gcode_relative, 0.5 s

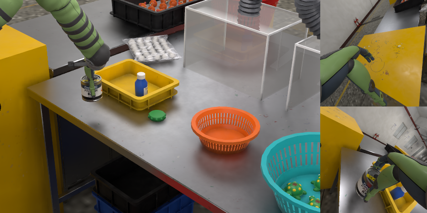R 546 -616 864, 25 5 -97, 94 21 26, 74, tips 14 -5 147, 23 85 144, 6 85 144. L 632 -21 1037, 0 0 -100, -100 0 0, 118, tips 15 27 141, 23 -110 144, 6 -110 144. Camera -1136 -873 1738, 87 1 -50, 1 -100 1

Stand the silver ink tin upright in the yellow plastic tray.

T1 G91 G1 X21.8 Y-11.8 Z11.1 A0.1 B0.1 C-2.6 S59.3
